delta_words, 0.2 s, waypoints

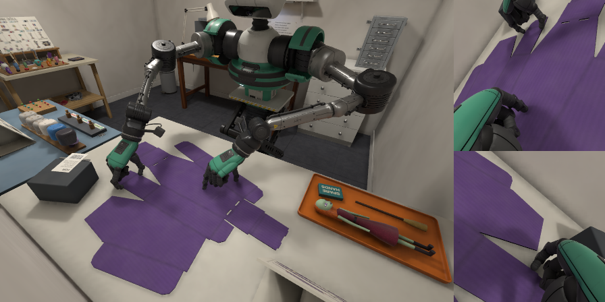R -302 483 485, 2 100 1, -51 2 -86, 39, tips 15 10 119, 15 83 119, 6 44 72, -10 41 64, -21 39 58. L -9 478 474, -1 100 0, 95 1 32, 65, tips 18 9 123, 15 -100 125, 6 -43 74, -10 -40 66, -21 -39 59. Base. Camera 1272, 2 59 81, 100 -3 0

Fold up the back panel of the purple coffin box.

R right 1 down 14 away 2 tipaway 2 tipright 1 open 2t500499500i500501499m500500501r500500500l500500500 L right 1 down 8 tipaway 1 tipright 1 close 15t501500500i502509502m500500500r500500500l500500500 B500500500
